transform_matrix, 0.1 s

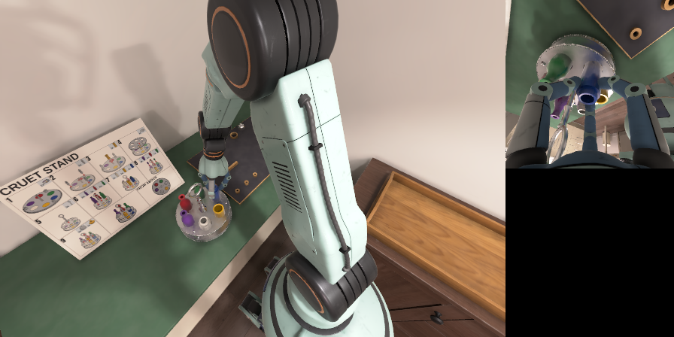R 370 -43 918, -3 22 -97, -98 -17 -1, 30, tips 0 -23 146, 18 12 146, -21 13 146. Base. Camera 23 152 1504, 41 -47 -78, -76 -65 0
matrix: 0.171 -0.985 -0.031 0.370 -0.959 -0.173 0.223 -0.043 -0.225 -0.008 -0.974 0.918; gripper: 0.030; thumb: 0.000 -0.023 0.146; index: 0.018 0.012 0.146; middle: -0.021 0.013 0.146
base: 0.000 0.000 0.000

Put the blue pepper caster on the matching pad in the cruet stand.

matrix: 0.170 -0.985 -0.030 0.370 -0.959 -0.173 0.224 -0.043 -0.225 -0.010 -0.974 0.894; gripper: 0.016; thumb: 0.001 -0.006 0.138; index: 0.002 -0.002 0.136; middle: -0.004 0.000 0.137
